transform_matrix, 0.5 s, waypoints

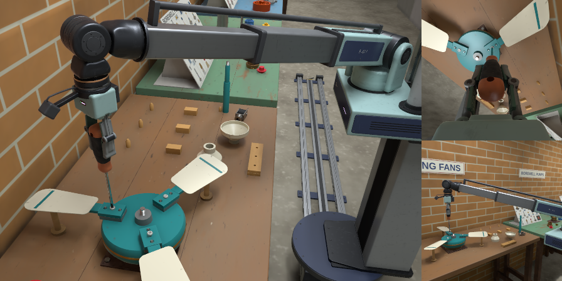R 756 689 1153, 0 0 -100, 84 -55 0, 34. Base. Camera 449 1321 1601, 11 -83 -54, -99 -14 2
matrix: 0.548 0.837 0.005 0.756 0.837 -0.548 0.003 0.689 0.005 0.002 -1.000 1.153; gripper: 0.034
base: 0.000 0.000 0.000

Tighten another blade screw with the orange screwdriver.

matrix: -0.274 0.962 0.000 0.753 0.962 0.274 0.001 0.689 0.001 0.000 -1.000 1.158; gripper: 0.025
